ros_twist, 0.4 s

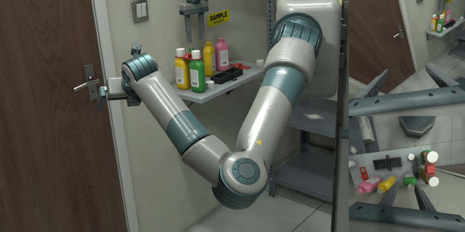R 536 -588 216, 3 -3 -100, 70 71 0, 55. L 542 310 241, 48 -66 -58, -84 -52 -11, 128. Base. Camera 53 1425 682, 27 -88 -38, -96 -26 -9

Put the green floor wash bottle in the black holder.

right_twist: {linear: {x: 0.026, y: 0.013, z: -0.006}, angular: {x: -0.16, y: -0.20, z: 0.38}}
right_gripper: {position: 0.086}
left_twist: {linear: {x: 0.000, y: 0.000, z: 0.000}, angular: {x: 0.00, y: 0.00, z: 0.00}}
left_gripper: {position: 0.128}
cmd_vel: {linear: {x: 0.000, y: 0.000}, angular: {z: 0.000}}
